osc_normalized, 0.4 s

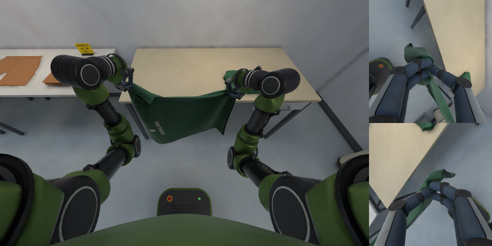R 545 -217 1182, 46 0 -89, -62 -71 -33, 0, tips 0 -5 141, 12 7 144, -12 7 144. L 540 232 1236, 47 0 -88, 80 -43 42, 0, tips 0 5 142, 12 -6 144, -12 -4 144. Base. Head 0 57. Camera 104 0 1606, 54 0 -84, 0 -100 0

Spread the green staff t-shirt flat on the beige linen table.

[0.021, 0.009, -0.065, 0.000, 0.037, -0.007, 1.00, 0.000, 0.000, 0.000, 0.000, 0.000, 0.000, 0.000, 0.000, 0.000, 0.039, 0.009, -0.073, 0.000, 0.037, -0.007, 1.00, 0.000, 0.000, 0.000, 0.000, 0.000, 0.000, 0.000, 0.000, 0.000, 0.000, 0.000, 0.000, 0.000, 0.000]
